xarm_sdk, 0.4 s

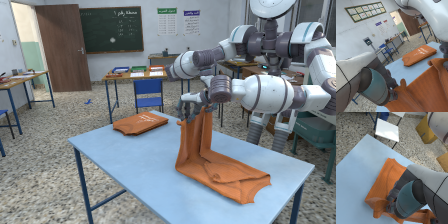R 594 -50 279, 0 -35 -94, 10 93 -35, 2, tips 20 41 154, 29 63 155, 5 63 154. L 765 -47 277, -1 -35 -94, -12 93 -34, 1, tips 20 -43 154, 32 -61 155, 6 -66 154. Base. Camera 1487 626 666, -63 -70 -34, -73 68 -4
right.set_servo_cartesian([594.1, -49.7, 279.0, -159.8, 1.7, 174.8])
right.set_gripper_position(11)
right.move_thumb(20.0, 41.4, 153.9)
right.move_index(28.6, 63.4, 155.0)
right.move_middle(4.9, 63.3, 154.4)
left.set_servo_cartesian([765.0, -47.4, 276.9, -160.0, -2.9, -173.9])
left.set_gripper_position(6)
left.move_thumb(19.5, -42.6, 154.2)
left.move_index(32.0, -61.4, 154.6)
left.move_middle(5.6, -66.3, 154.2)
base.move(0.0, 0.0, 0.0)

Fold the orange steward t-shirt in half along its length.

right.set_servo_cartesian([594.2, 4.8, 266.8, -156.7, 2.4, 174.9])
right.set_gripper_position(0)
right.move_thumb(23.3, 64.8, 145.9)
right.move_index(28.8, 50.8, 149.8)
right.move_middle(6.5, 56.9, 151.6)
left.set_servo_cartesian([764.9, 8.2, 264.2, -157.0, -3.1, -174.5])
left.set_gripper_position(0)
left.move_thumb(23.2, -66.8, 146.3)
left.move_index(29.1, -47.1, 149.3)
left.move_middle(6.4, -60.7, 151.5)
base.move(-0.1, 0.0, 0.0)
